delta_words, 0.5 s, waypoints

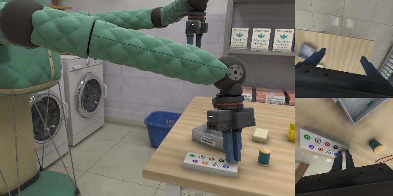R 220 320 591, 9 97 -25, 94 0 35, 11. L 185 111 1048, 0 100 0, 42 0 91, 110. Camera 1157, 0 28 96, 100 -1 0

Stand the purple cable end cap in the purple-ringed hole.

R left 1 down 3 close 5 L right 0 tipaway 0
